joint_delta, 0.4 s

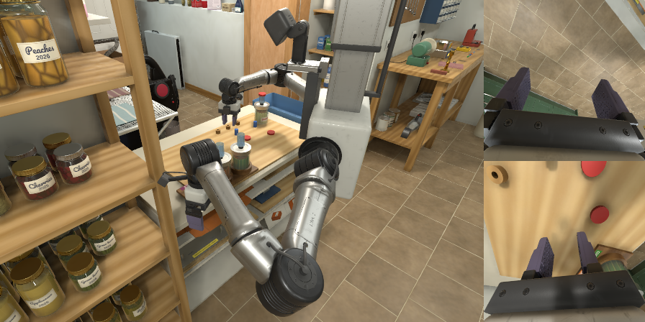R joints 99 50 -95 110 -84 89 -32, 494 -238 141, 0 0 -100, -100 -2 0, 38. L joints 137 95 -111 130 -75 112 -142, 299 449 223, 0 0 -100, 0 -100 0, 94. Torso joints 397. Base. Camera 27 944 756, 27 -79 -56, -95 -32 0

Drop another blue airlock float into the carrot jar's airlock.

R459597491472458479377500 B500500500
